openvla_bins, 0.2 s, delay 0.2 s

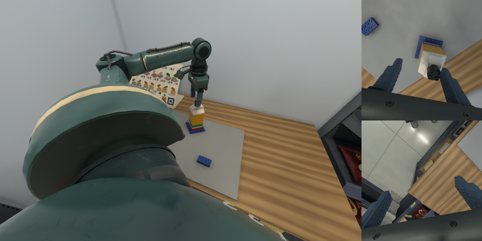R 326 144 117, 0 73 69, -50 -60 63, 110. L 69 -100 590, 0 73 69, -26 -67 70, 66. Base. Head 60 43. Camera 572, 0 -73 -69

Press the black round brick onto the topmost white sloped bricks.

128 128 128 128 128 128 255 119 137 107 128 128 128 153 128 128 128 128 128
